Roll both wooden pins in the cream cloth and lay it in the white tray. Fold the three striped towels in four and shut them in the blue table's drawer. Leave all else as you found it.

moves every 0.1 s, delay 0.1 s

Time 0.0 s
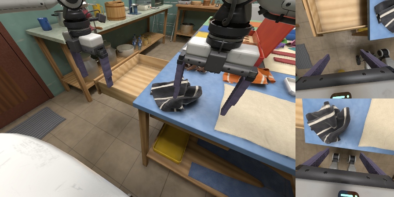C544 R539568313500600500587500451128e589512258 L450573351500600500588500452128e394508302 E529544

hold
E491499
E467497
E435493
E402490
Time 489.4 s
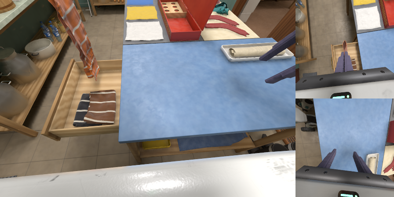C557 R595568322493597525509476597071e638531247 L429529375497594534600500509003e421492282 E495556

hold
hold
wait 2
L502501501
L504502501
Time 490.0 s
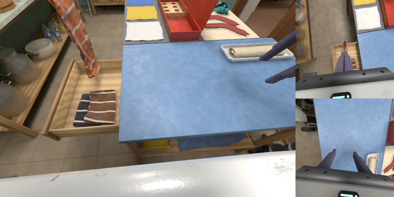C557 R595568322493597525509476597071e638531247 L429529375497594534600500509003e421492282 E495556

L506503501
L507503501
L508504501
L509505501
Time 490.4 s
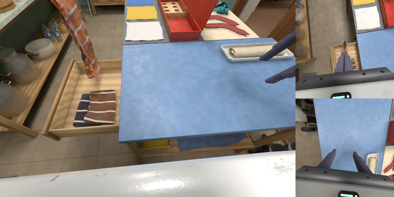C557 R595568322493597525509476597071e638531247 L432531375497594534600500509003e422492283 E495556

L510505501
L511505502
L511505502
L511505501
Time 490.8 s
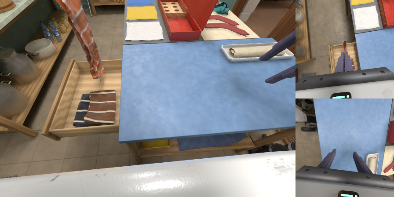C557 R595568322493597525509476597071e638531247 L436533376497594534600500509003e423493283 E495556

L511506501
L512506502
L512506502
L511506502
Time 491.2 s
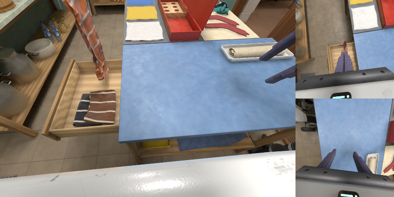C557 R595568322493597525509476597071e638531247 L442536377497594534600500509003e425493284 E495556

L511507501
L511507501
L510507501
L509507502
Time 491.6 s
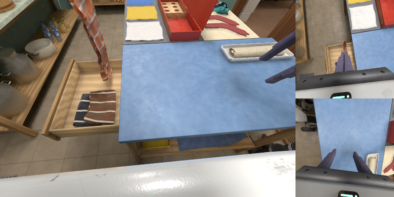C557 R595568322493597525509476597071e638531247 L446539377497594534600500509003e426494285 E495556

L508508502
L507508501
L506507500e502499500
L505507501e502499500
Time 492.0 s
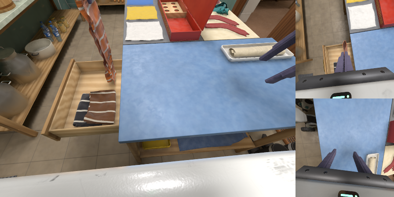C557 R595568322493597525509476597071e638531247 L450542378497594534600500509003e427495286 E495556

L503507501
L502509500
L500509500
L499509500
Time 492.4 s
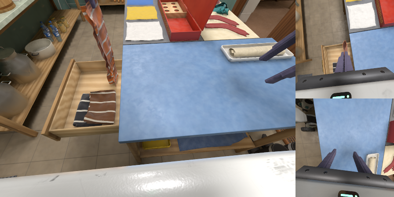C557 R595568322493597525509476597071e638531247 L451545378497594534600500509003e427495286 E495556

L498510499
L497511499
L496511500
L495512500
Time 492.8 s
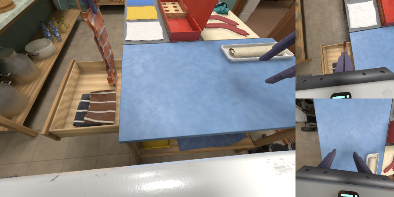C557 R595568322493597525509476597071e638531247 L450550378497594534600500509003e424497286 E495556

L495512500
L495512499
L494512499
L494512500e495501499
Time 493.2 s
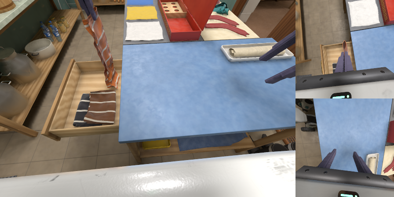C557 R595568322493597525509476597071e638531247 L448555378497594534600500509003e421498286 E495556

L493512500
L492511499
L490512499
L489513499
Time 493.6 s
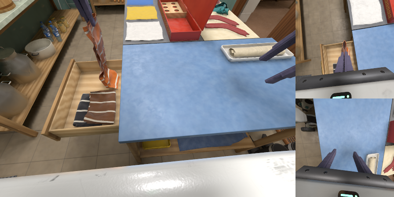C557 R595568322493597525509476597071e638531247 L445561378497594534600500509003e418499286 E495556

L488513499
L489513499
L488512499
L488513499
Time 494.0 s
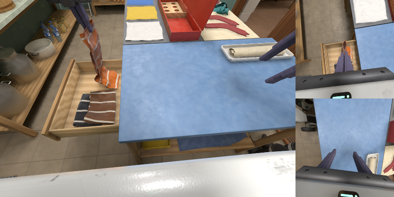C557 R595568322493597525509476597071e638531247 L439567377497594534600500509003e412502285 E495556

L488513499
L488513499
L487513498e493502498
L487513499
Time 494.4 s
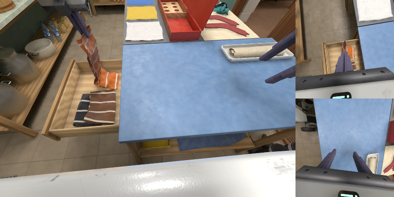C557 R595568322493597525509476597071e638531247 L435572377497594534600500509003e409504284 E495556

L488513499
L488515499e488513499
L487514499
L486514499
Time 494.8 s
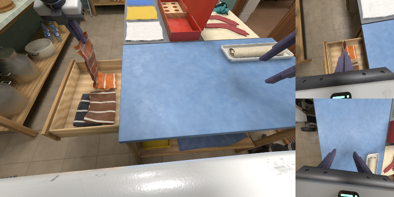C557 R595568322493597525509476597071e638531247 L429578376497594534600500509003e405507283 E495556

L487513499
L486514498
L486513499
L487512499
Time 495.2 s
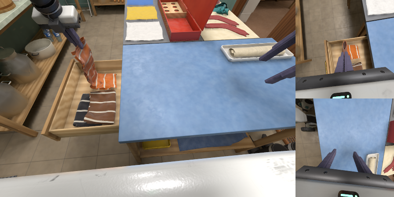C557 R595568322493597525509476597071e638531247 L423585376497594534600500509003e401511282 E495556

L487511499
L487510499
L487510499
L488509499
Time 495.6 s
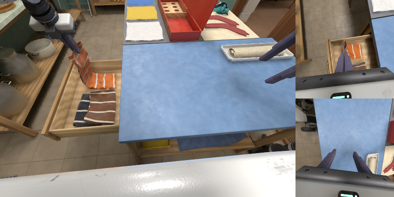C557 R595568322493597525509476597071e638531247 L417590375497594534600500509003e398514281 E495556

L487508499
L486508498
L486509498
L486508499
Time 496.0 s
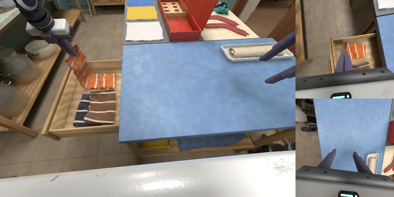C557 R595568322493597525509476597071e638531247 L410594374497594534600500509003e395517280 E495556

L486507500e497502498
L487507499
L488507499
L488506499
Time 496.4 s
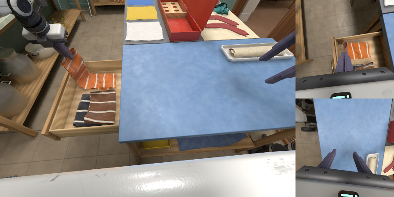C557 R595568322493597525509476597071e638531247 L404598374497594534600500509003e393519279 E495556

L489505499
L491505499
L493504500
L494503500
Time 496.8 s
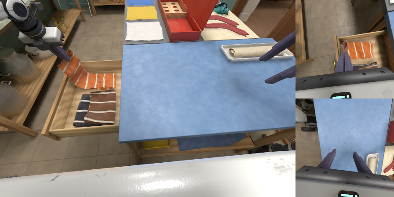C557 R595568322493597525509476597071e638531247 L400600374497594534600500509003e392520278 E495556

hold
hold
hold
hold
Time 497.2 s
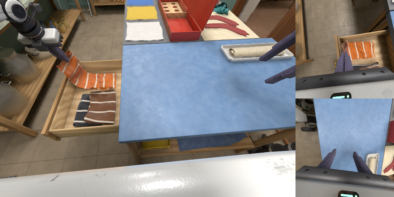C557 R595568322493597525509476597071e638531247 L399601374497594534600500509003e391521278 E495556

hold
L502500500
L505501500
L507501501500500501500
L508501501
L509501501
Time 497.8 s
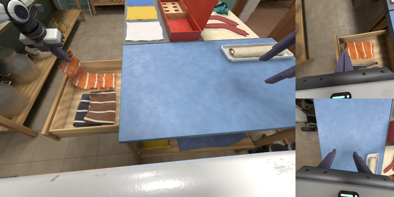C557 R595568322493597525509476597071e638531247 L401601374496594534600501509003e392520279 E495556

L509501502500500501500
L510502502
L510502501
L511502501500500501500
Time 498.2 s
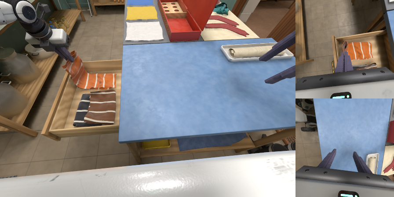C557 R595568322493597525509476597071e638531247 L405602374495594534600502509003e394520280 E495556

L512502502
L511502502500500501500
L510502502
L511503501500500501500
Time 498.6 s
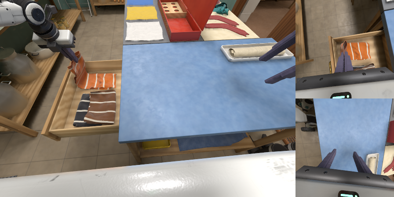C557 R595568322493597525509476597071e638531247 L410603375494594534600503509003e397520282 E495556

L512504501
L512505502500500501500
L512506502
L512507502500500501500
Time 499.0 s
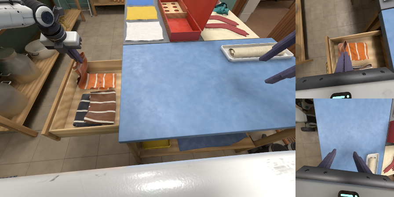C557 R595568322493597525509476597071e638531247 L415604376493594534599504509003e399521284 E495556

L512508501
L513509501500500501500
L513510501
L513510502500500501500
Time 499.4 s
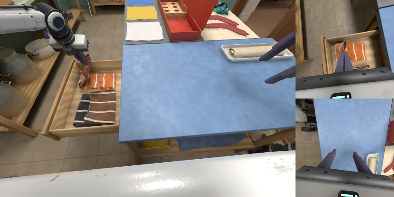C557 R595568322493597525509476597071e638531247 L421608376492594534599505509003e403522287 E495556

L512509502500500501500
L511510501
L511510501
L511510501
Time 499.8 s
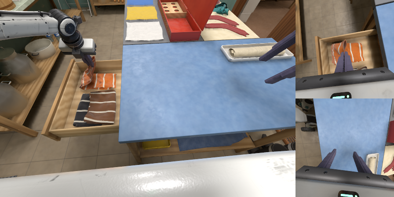C557 R595568322493597525509476597071e638531247 L426612377491594534599506509003e406524289 E495556

L511510501
L510511502
L509512502
L509512501
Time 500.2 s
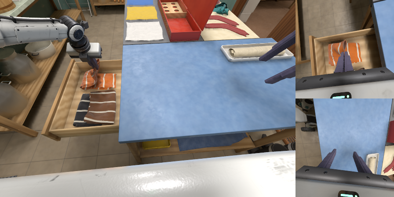C557 R595568322493597525509476597071e638531247 L430617378491594534599506509003e409527291 E495556

L509512501
L509512502500500501500
L509513501
L508512501
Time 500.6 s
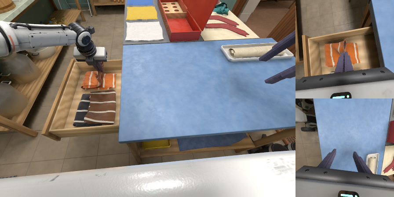C557 R595568322493597525509476597071e638531247 L434623378490594533599507509003e413530293 E495556

L507511501
L506512500
L506512500
L505512500
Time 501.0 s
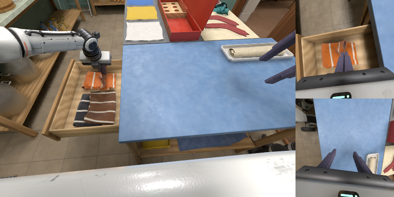C557 R595568322493597525509476597071e638531247 L438628379490594533599507509003e416534294 E495556

L506512501
L506512501e509506503
L505512500e508504502
L504510501
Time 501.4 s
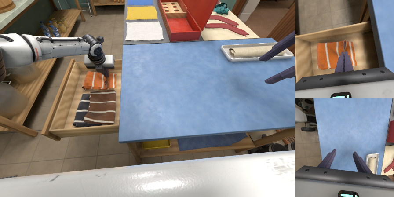C557 R595568322493597525509476597071e638530247 L441634379490594534599507509003e420537295 E495556

L504509500
L503508500
L502506500
L501503500
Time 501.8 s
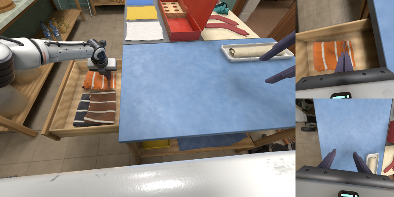C557 R595568322493597525509476597071e638531247 L442638379490594533599507509003e422540295 E495556

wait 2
L500500500500500500510
L501500500500500500506
hold
L502500500500500500507
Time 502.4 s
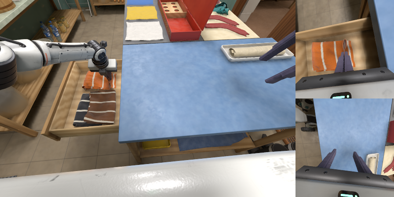C557 R595568322493597525509476597071e638531247 L443638379490594534599507509013e422540295 E495556

L502500501
L503499501500500500509
L503499500
L503499500
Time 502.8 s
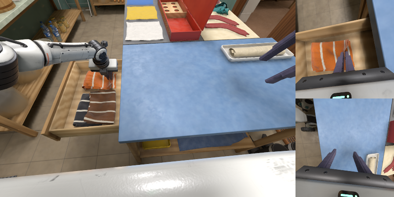C557 R595568322493597525509476597071e638531247 L443638379490594534599507509007e423541296 E495556

L503499500
L504499501
L505499501
L506499500
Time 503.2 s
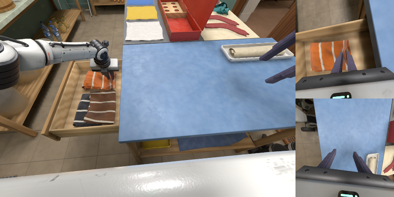C557 R595568322493597525509476597071e638531247 L445638379490594534599507509016e424540296 E495556

L506498500
L507497501
L507497501
L506496500
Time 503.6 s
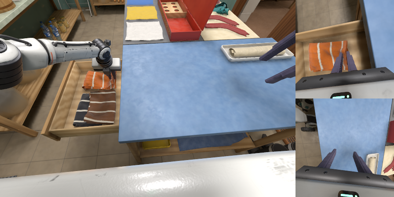C557 R595568322493597525509476597071e638531247 L448637380490594534599507509016e425540296 E495556

L504496500
L503495501
L502493501
L502490500
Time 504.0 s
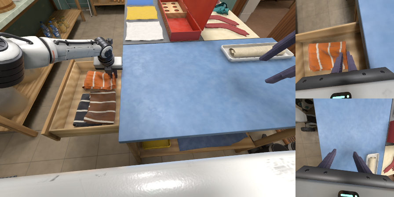C557 R595568322493597525509476597071e638531247 L450634380490594534599507509016e426539296 E495556

L502487499500500499500
L501484499
L501481499500500498500
L501481499
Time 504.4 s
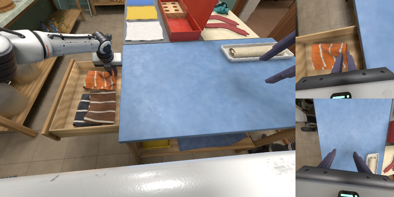C557 R595568322493597525509476597071e638531247 L450629380491594534599506509016e424536296 E495556

L500481499500500499500
L501483498499500499500
L500484498500501498500
L497486497
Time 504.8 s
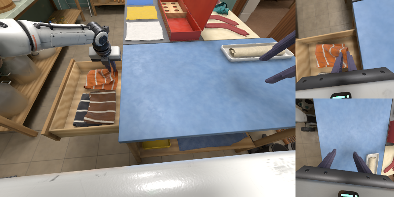C557 R595568322493597525509476597071e638531247 L451621379493594534599504509016e421531295 E495556

L493485497500502499500
L490485495500503498497
L488485494501504498500
L485485493501505499497
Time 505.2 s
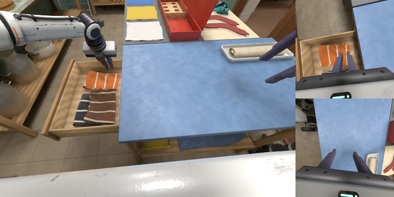C557 R595568322493597525509476597071e638531247 L447613377497594535600501505016e412526292 E495556

L483484492500505499500e479487488
L481485491500506498500
L479486490501507498500
L477486490501507499500
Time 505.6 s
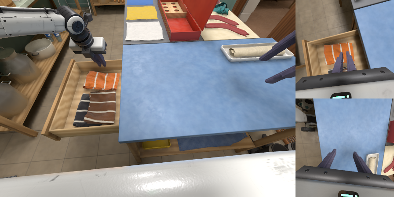C557 R594568322493597525509476597071e638531247 L441607374502593536600499498013e404522287 E495556

L477486490501507499500
L477488489501507498500
L476489489501507498500
L476490489501507499503
